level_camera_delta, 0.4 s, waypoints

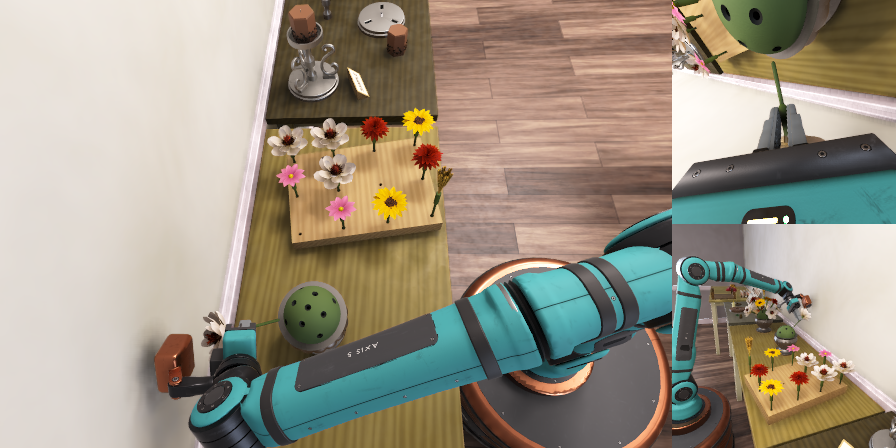R -226 701 141, -22 73 65, -9 65 -76, 10. Base. Camera 888, -8 89 44, 100 9 0

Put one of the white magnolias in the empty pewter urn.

R498511490497496492490 B500500500
